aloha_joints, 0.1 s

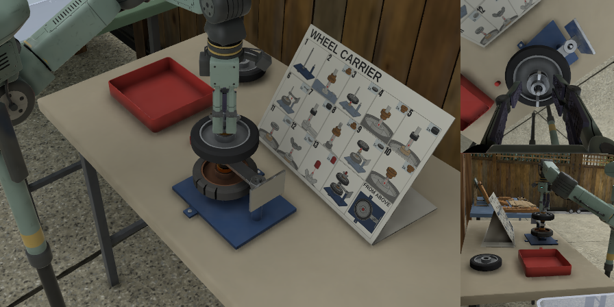R joints 17 116 75 93 62 102 -56, 392 -453 217, 0 0 -100, -87 -49 0, 54. Torso joints 567. Base. Camera -391 -926 915, 65 38 -66, 51 -86 0
[0.304, 2.026, 1.311, 1.618, 1.087, 1.783, -0.977, 0.45, 0.567, 0.000, 0.000, 0.000]

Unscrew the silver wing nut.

[0.305, 2.027, 1.310, 1.618, 1.087, 1.784, -0.977, 0.51, 0.567, 0.000, 0.000, 0.000]
